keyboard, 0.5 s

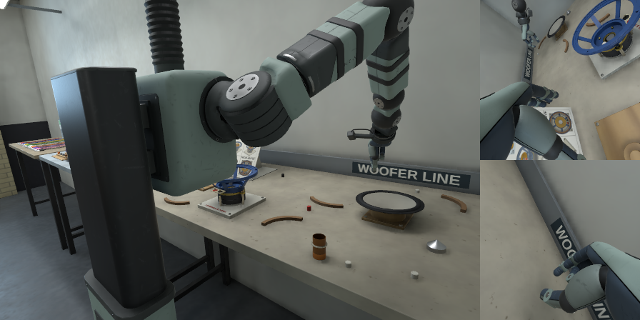R 404 252 834, 2 100 5, 34 -6 94, 13, tips 12 21 104, 12 58 106, 6 36 62, -8 34 55. L -134 178 1081, 1 100 1, -92 1 39, 81, tips 13 18 100, 17 -93 103, 3 -97 101, -11 -97 98. Base. Camera 351, -2 23 97, 100 7 0

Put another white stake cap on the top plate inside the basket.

R> d82 f20 s6 e20
